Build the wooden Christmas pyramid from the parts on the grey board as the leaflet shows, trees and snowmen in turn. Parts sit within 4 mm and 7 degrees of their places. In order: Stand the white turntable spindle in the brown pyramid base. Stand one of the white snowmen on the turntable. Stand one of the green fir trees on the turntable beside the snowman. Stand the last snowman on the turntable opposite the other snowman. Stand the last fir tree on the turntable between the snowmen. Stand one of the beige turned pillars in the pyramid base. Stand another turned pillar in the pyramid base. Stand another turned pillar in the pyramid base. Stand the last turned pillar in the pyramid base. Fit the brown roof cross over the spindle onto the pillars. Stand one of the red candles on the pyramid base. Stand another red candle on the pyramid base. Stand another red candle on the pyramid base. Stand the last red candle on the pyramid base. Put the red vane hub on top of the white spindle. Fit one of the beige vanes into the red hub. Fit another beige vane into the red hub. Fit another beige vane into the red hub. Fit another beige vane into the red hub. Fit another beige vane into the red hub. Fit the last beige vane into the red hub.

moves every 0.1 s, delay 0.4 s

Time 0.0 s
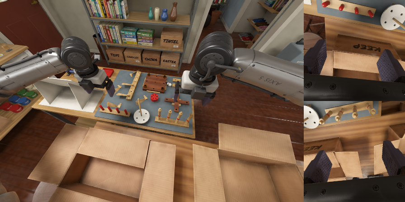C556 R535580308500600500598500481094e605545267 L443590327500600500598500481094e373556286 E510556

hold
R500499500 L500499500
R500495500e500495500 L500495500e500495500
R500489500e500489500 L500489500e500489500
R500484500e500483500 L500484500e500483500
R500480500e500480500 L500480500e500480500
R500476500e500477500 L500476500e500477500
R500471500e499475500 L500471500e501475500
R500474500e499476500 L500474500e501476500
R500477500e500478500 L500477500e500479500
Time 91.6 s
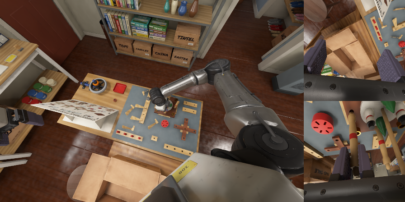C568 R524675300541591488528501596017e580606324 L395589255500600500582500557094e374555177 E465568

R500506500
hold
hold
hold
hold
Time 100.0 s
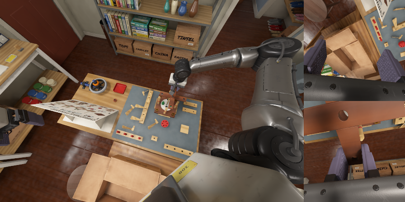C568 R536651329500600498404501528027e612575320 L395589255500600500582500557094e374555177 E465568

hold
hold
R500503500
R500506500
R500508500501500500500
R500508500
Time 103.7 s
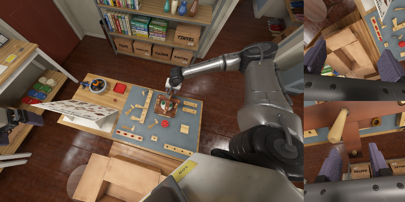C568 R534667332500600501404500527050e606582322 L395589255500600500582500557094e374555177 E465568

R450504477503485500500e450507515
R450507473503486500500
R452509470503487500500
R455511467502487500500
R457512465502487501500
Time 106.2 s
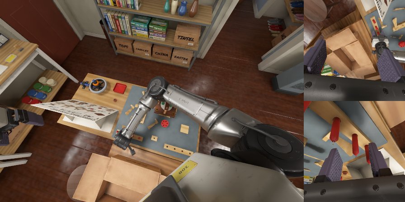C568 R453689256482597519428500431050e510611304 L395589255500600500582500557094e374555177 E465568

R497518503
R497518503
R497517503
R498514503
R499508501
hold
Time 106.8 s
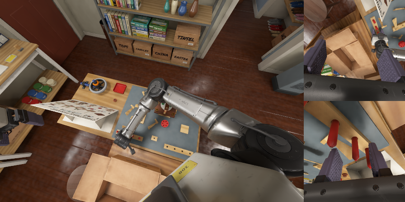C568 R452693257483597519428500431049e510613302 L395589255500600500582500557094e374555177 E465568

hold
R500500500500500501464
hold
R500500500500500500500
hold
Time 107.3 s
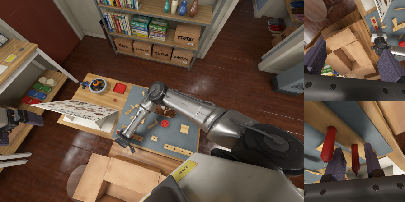C568 R451699258482597519428500431036e510616300 L395589255500600500582500557094e374555177 E465568

hold
hold
hold
hold
R500499500
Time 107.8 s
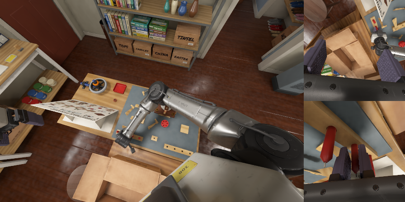C568 R451699258482597519428500431014e510616301 L395589255500600500582500557094e374555177 E465568

R500490500
R501480501
R504474503500501500500
R510474506500502500500
R523478512500503500500
R536483519501504500500e524486526
R546488523501505499500
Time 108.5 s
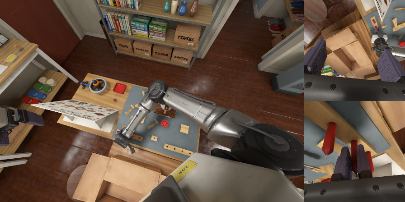C568 R451695258482597519428500431013e510614302 L395589255500600500582500557094e374555177 E465568

R550491524500505499500
R553495522500505499500
R555498522500505500500
R554499521500505500500
R554500521500505500500
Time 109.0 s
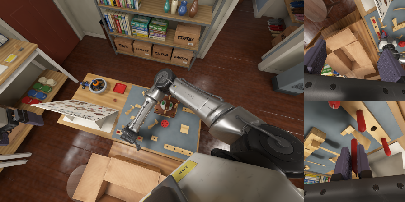C568 R464684265483596521424500435013e520607313 L395589255500600500582500557094e374555177 E465568

R554501519500504500500
R555503518500504500500
R555503518500504499500e565499505
R555504519500504499500e575503498
R555504520500504500500e578499493
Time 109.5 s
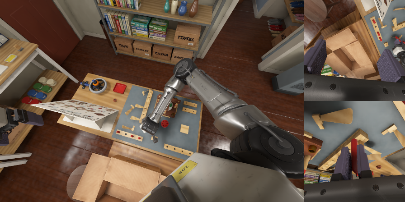C568 R492683276485596522419500442013e544604325 L395589255500600500582500557094e374555177 E465568

R553505520500504500500e576495488
R549505520500504500500e568491485
R543505519500503500500e555487486
R534504517e541485489
R525503513500501500500e530489490
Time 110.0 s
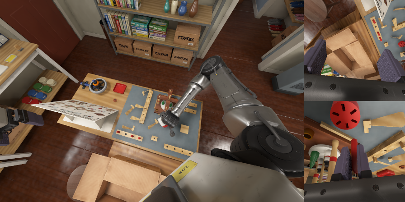C568 R521684285487597522415500448013e579603326 L395589255500600500582500557094e374555177 E465568

R513502507e518495493
hold
hold
R499500500
hold
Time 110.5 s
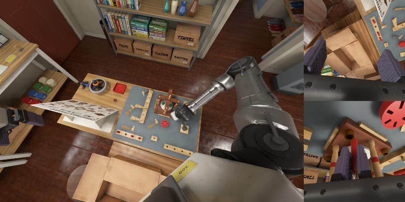C568 R541687294487597523413500452013e605597319 L395589255500600500582500557094e374555177 E465568

R500503501
R500506501500500501500
R500506500
R500505500
R500505500
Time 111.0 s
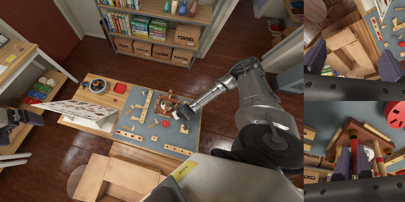C568 R542687294488597523412500452013e607597318 L395589255500600500582500557094e374555177 E465568

R500506500
R500509500
R500511500
R499512501
R499513501
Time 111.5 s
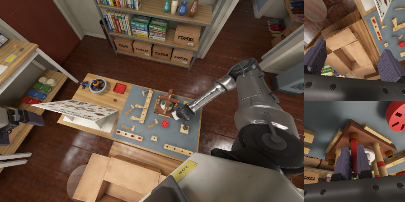C568 R542690294487597523412499452013e606599318 L395589255500600500582500557094e374555177 E465568

R499510501
R499508501
R500504501
R500501500
R500500500
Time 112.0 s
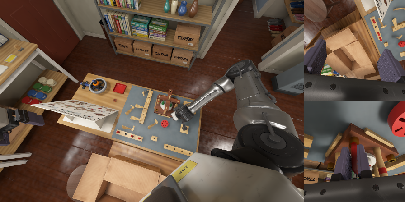C568 R542693294487596523412499452013e605601318 L395589255500600500582500557094e374555177 E465568

hold
hold
R500500500500500500523
hold
hold
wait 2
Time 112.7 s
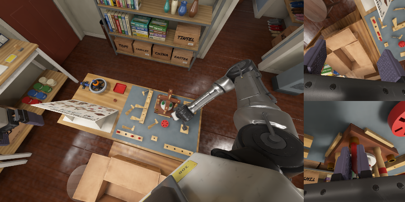C568 R542693294487596523412499452013e605601318 L395589255500600500582500557094e374555177 E465568

hold
R500499500
R501490498
R502481496
R502477494500502498500
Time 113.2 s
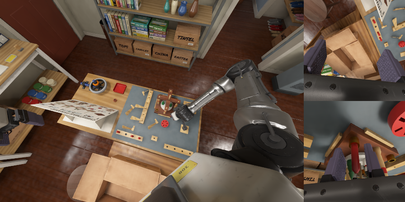C568 R542693294487596523412499452036e605601318 L395589255500600500582500557094e374555177 E465568

R499479493500504496500
R488483489500507494500
R476487484500508493500
R463491479501508494500e445523514
R456494476501507496500e436526511
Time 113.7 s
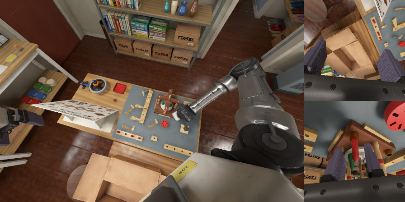C568 R543686293489597523412501453036e607598317 L395589255500600500582500557094e374555177 E465568

R452498475500506498500
R452500475500505499500
R451502475500505500500
R451502475501504502500
R451503474500503503500
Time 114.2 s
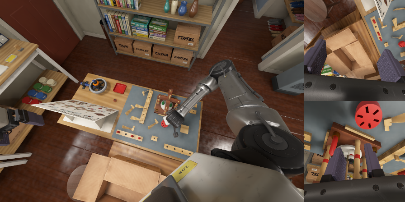C568 R527680283501597525407509465036e587606323 L395589255500600500582500557094e374555177 E465568

R452504474500502503500
R451505474500502504500
R451506473500502504500
R452507473500502504500
R453508473500501504500
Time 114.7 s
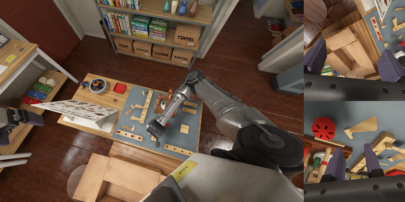C568 R502681270501597525404508472036e558619319 L395589255500600500582500557094e374555177 E465568

R455509474500501503500
R458510476500501502500
R467510481
R478508486500500502500
R489505493
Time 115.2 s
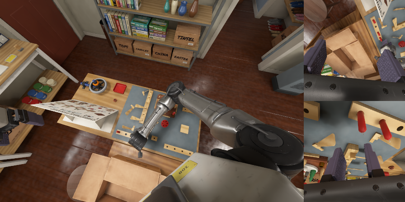C568 R477685257495597525403502475036e535627307 L395589255500600500582500557094e374555177 E465568

hold
hold
hold
R500506502
R499513503
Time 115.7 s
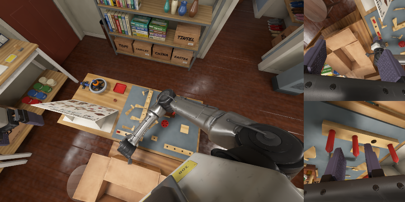C568 R464689250494597525403500476036e522631297 L395589255500600500582500557094e374555177 E465568

R499518504
R499518504
R499517505
R500514504
R500509502
hold
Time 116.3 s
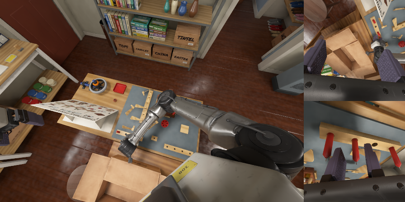C568 R464693251493597525403500476036e523632296 L395589255500600500582500557094e374555177 E465568

hold
hold
R500499500500500500464
hold
hold
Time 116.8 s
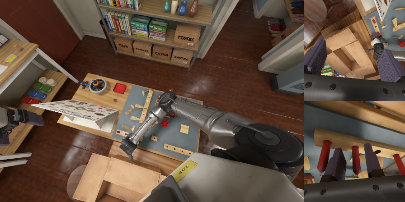C568 R464699252493597525403500476036e524634295 L395589255500600500582500557094e374555177 E465568

hold
hold
hold
hold
hold
R500495500
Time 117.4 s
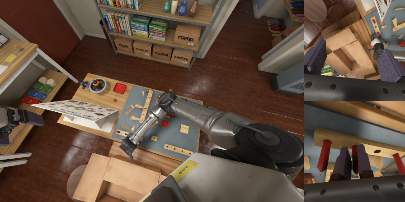C568 R464699252493597525403500476014e524633295 L395589255500600500582500557094e374555177 E465568

R500486500
R500479502500502500500
R503476504500505499500
R510480511500510499500
R518486521501516500500
R527493531501519500500
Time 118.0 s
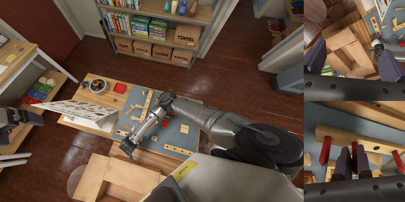C568 R464697252493597525403500476013e524633296 L395589255500600500582500557094e374555177 E465568

R533497538500520500500e536496523
R535500542500520499500
R536500543500520499500
R536500542500519500500
R536500542500520500500
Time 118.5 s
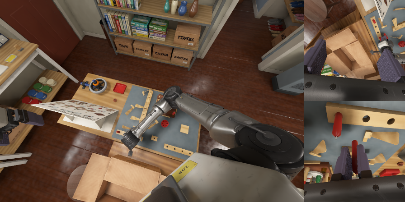C568 R472688262500596526400500500013e531631302 L395589255500600500582500557094e374555177 E465568

R535499542500521500500
R535498542500522500500
R533498540500522500500
R529499535500522500500
R522500527500520500500
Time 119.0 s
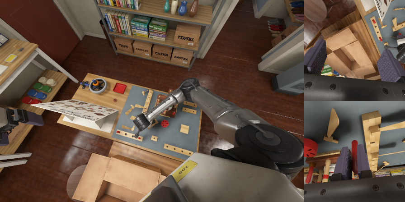C568 R491687284509597524406500535013e553627313 L395589255500600500582500557094e374555177 E465568

R516500520500516500500
R510500512501511500500
R504500505
hold
hold
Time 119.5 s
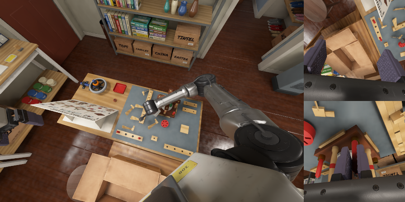C568 R505687301517597519426500567013e572623316 L395589255500600500582500557094e374555177 E465568

hold
R500503500
R499506499500500499500
R499507499
R499506500
R500505500
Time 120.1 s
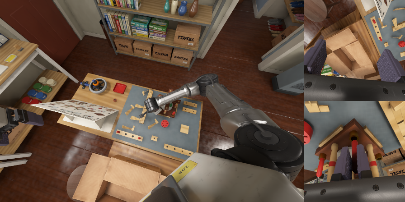C568 R507687303519597518431500572013e575622316 L395589255500600500582500557094e374555177 E465568

R500506500
R500508500
R500511500
R500513501
R501514501
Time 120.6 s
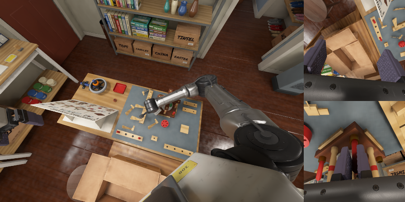C568 R507689303520596518431500572013e574623315 L395589255500600500582500557094e374555177 E465568

R501510501
hold
R501505500499500501500
R500502500
R500501500
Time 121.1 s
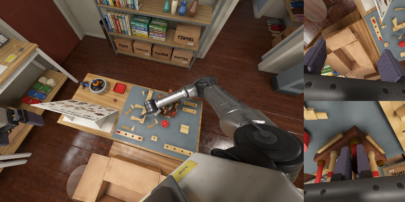C568 R507693303520596519431501572013e573625314 L395589255500600500582500557094e374555177 E465568

hold
hold
hold
R500501499500500500523
hold
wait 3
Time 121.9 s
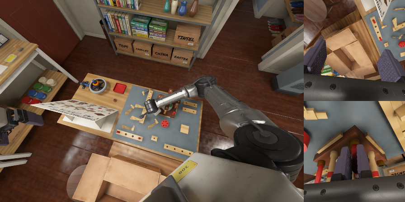C568 R507693303520596518431501572013e574625315 L395589255500600500582500557094e374555177 E465568

hold
hold
hold
R499494499
R497484497
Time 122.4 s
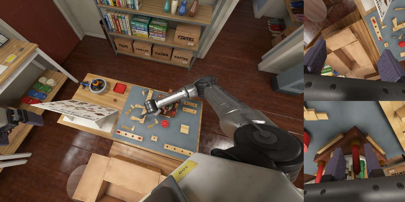C568 R507693303520596518431501572036e574625314 L395589255500600500582500557094e374555177 E465568

R493477493499499502500
R489477487496497503500e496493505
R484484476494495505500e491498502
R478494464492494506500
R474502453491494506500
R471506449492494506500
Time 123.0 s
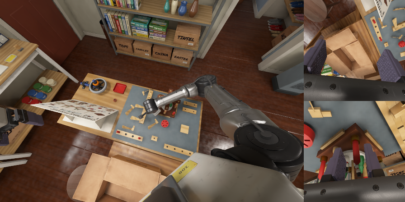C568 R506688302519597518431500572036e573624315 L395589255500600500582500557094e374555177 E465568

R470508449492494507500
R470509448491494507500
R472508450490493507500
R473506453490493508500
R479505462491493508500
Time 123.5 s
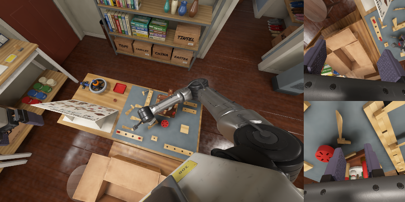C568 R493685280507600505423502564036e565628313 L395589255500600500582500557094e374555177 E465568

R485503473492494507500
R491502485495496505500
R496501494
hold
R501500500499500500500
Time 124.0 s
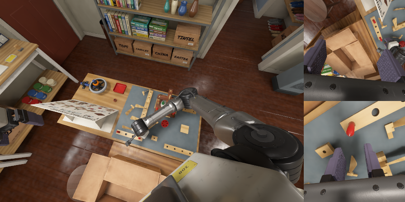C568 R479689257494599489416501554036e553637304 L395589255500600500582500557094e374555177 E465568

hold
hold
R499506499
R498513498
R498518496
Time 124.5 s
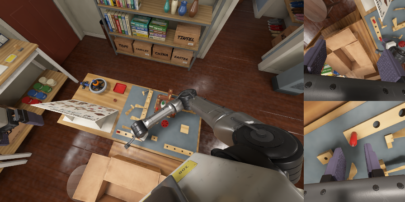C568 R478689255491598485414500552036e553639302 L395589255500600500582500557094e374555177 E465568

R498519496
R498517498
R499514498
R500509499
R500504499
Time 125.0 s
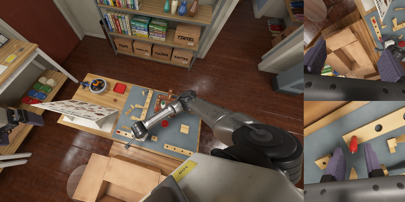C568 R477694254491598485414500552036e553640300 L395589255500600500582500557094e374555177 E465568

hold
hold
R500499500500500500464
hold
hold
hold
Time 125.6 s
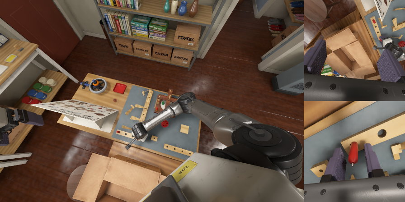C568 R477699253491598485414500552036e552642298 L395589255500600500582500557094e374555177 E465568

hold
hold
hold
hold
R500495500
R500485500
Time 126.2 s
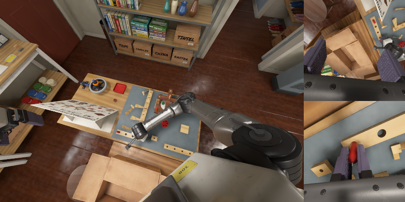C568 R477699253491598485414500552014e552642298 L395589255500600500582500557094e374555177 E465568

R501477502501501499500
R505474505501503497500
R512472511502505494500
R522470520503507492500
R530469528503508492500
R534469532503508493500
